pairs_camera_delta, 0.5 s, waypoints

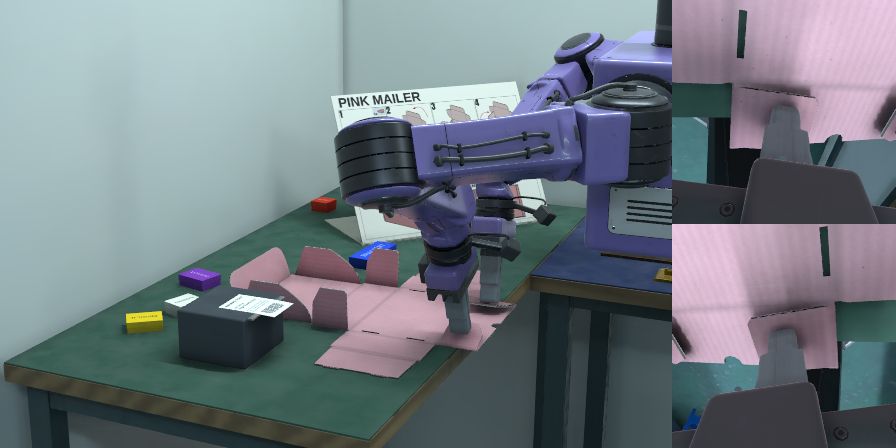R 245 113 1788, -6 100 0, 40 2 92, 0. L 185 148 1668, 17 85 50, 39 -53 75, 0. Base. Camera 632, -1 -96 -28

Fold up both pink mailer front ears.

R: position x=+61 y=-17 z=+5 rotation rx=+13.2 ry=+2.2 rz=-9.0 | L: position x=-31 y=-27 z=+59 rotation rx=+7.5 ry=-1.0 rz=-0.8 | base forward=+0 left=+0 turn_left=-0.1
